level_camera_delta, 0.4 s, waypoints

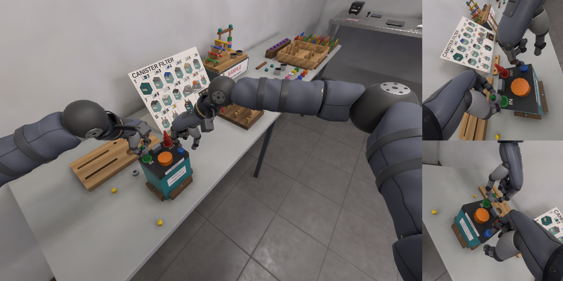R -78 430 397, 0 100 -1, -98 0 18, 17, tips 15 24 124, 15 70 125, 7 43 74, -10 40 66, -22 39 60. L -209 420 374, -1 100 -1, -17 -1 -99, 10, tips 16 -29 124, 16 -64 125, 6 -44 66, -10 -41 59, -21 -40 53. Base. Head -6 46. Camera 622, 0 72 70, 100 0 0

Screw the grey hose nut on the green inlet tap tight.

R500500500500500500501t500501500i500500500m500500499l500500500 L500500500500589499490t500488497i502512496m500499497r500499497l500499498 E499500
